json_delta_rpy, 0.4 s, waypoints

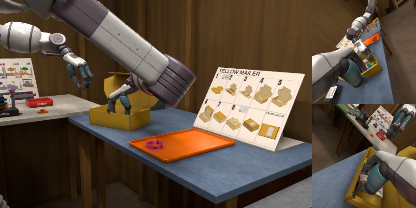R 606 -51 42, 4 -1 -100, -1 100 -1, 38, tips 22 27 153, 30 86 154, 6 85 154. L 619 195 174, 12 -17 -98, -1 98 -17, 20, tips 21 -38 153, 30 -78 154, 6 -78 154. Base. Camera -427 -907 362, 83 53 -19, 54 -84 0

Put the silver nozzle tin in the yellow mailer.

{"right": {"position": {"x": 0.1, "y": 0.9, "z": -16.5}, "rotation": {"roll": 0.0, "pitch": -0.3, "yaw": -0.1}, "grip": 0.20, "thumb": {"thumb_x": 0.7, "thumb_y": 12.7, "thumb_z": -1.9}, "index": {"index_x": -0.4, "index_y": -8.3, "index_z": -1.8}, "middle": {"middle_x": 0.2, "middle_y": -4.6, "middle_z": -1.3}}, "left": {"position": {"x": -0.3, "y": 0.4, "z": 0.0}, "thumb": {"thumb_x": -0.1, "thumb_y": 0.0, "thumb_z": 0.5}, "index": {"index_x": 0.0, "index_y": -0.2, "index_z": 0.1}, "middle": {"middle_x": 0.0, "middle_y": -0.2, "middle_z": 0.1}}, "base": {"forward": 0.0, "left": 0.1, "turn_left": 0.0}}
